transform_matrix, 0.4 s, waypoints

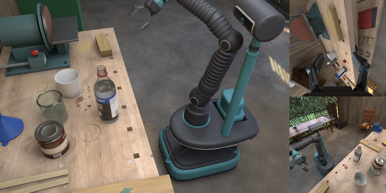R 382 -189 1032, 80 14 -59, -60 22 -77, 80. Camera 609 935 1609, -16 -70 -69, -97 24 -1
matrix: -0.022 -0.603 0.797 0.382 -0.966 0.217 0.138 -0.189 -0.256 -0.767 -0.588 1.032; gripper: 0.080

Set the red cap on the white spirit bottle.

matrix: 0.361 -0.504 0.785 0.445 -0.920 -0.330 0.211 -0.114 0.152 -0.798 -0.583 1.013; gripper: 0.077
